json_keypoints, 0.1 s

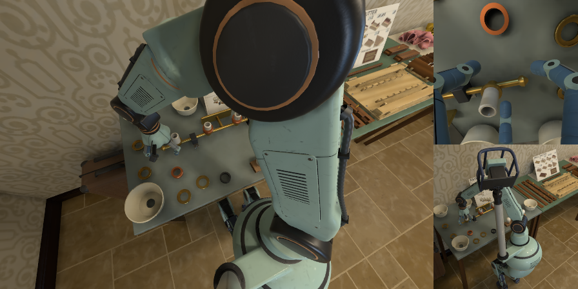R 350 277 107, 0 0 -100, 69 73 -1, 72, tips 0 -44 146, 38 22 146, -38 22 146. Base. Head -22 62. Camera 36 186 625, 44 -18 -88, -38 -93 0
{"arm": {"points": [350.4, 277.4, 227.4, 318.4, 243.4, 107.7, 381.6, 310.2, 107.2], "thumb": [0.0, -44.1, 146.3], "index": [37.8, 22.0, 146.3], "middle": [-38.2, 21.8, 146.1]}, "base": [0.0, 0.0, 0.000], "head": [-0.385, 1.080]}

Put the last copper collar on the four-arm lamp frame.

{"arm": {"points": [307.8, 275.6, 201.1, 274.0, 243.0, 81.4, 339.7, 307.8, 80.8], "thumb": [0.0, -44.2, 146.2], "index": [38.0, 22.3, 146.3], "middle": [-38.5, 21.9, 146.1]}}
